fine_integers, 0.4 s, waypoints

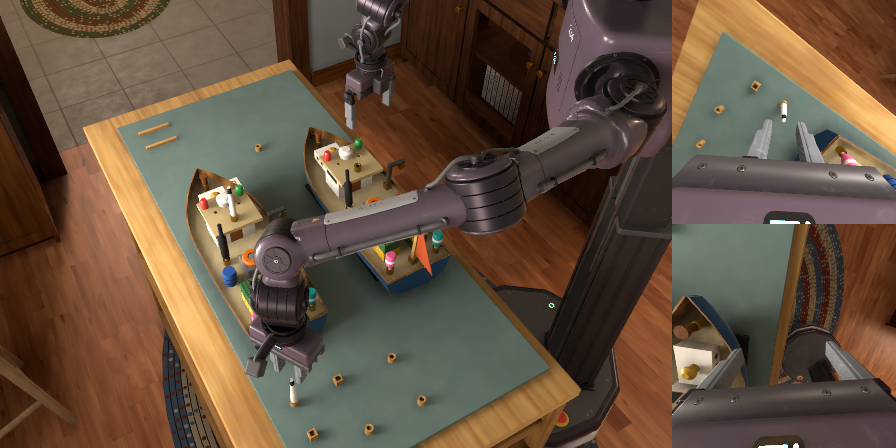R 501 -147 133, 0 0 -100, -60 -80 0, 110. L 553 542 134, 0 0 -100, 92 -38 0, 32. Base. Camera 382 1089 1135, 11 -66 -75, -99 -15 -1
50052,-14707,13278,-29755,10017,51,11000,55303,54201,13387,26122,17432,30,3182,0,0,0

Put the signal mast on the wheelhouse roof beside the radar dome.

50066,-14720,13270,-29758,10016,52,11000,55332,54132,3988,26121,17442,44,3182,3,-24,0
